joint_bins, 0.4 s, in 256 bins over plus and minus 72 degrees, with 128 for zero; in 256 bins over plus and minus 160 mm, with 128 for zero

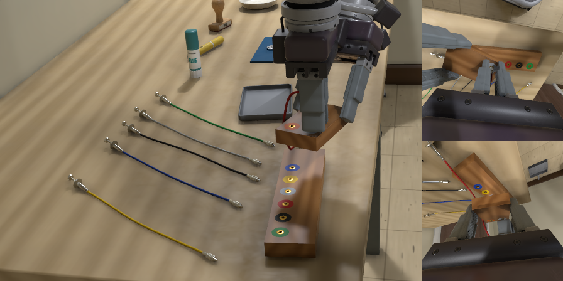R joints 16 55 30 85 -108 -40 15, 447 -160 103, 11 61 -79, -99 17 -1, 59. L joints -37 56 23 68 0 32 45, 439 -92 119, 0 0 -100, -14 99 0, 14. Torso joints 847. Camera 189 667 489, 42 -79 -44, -90 -42 -10

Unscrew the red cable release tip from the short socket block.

128 128 128 128 128 128 128 125 129 127 129 128 128 127 44 38 128
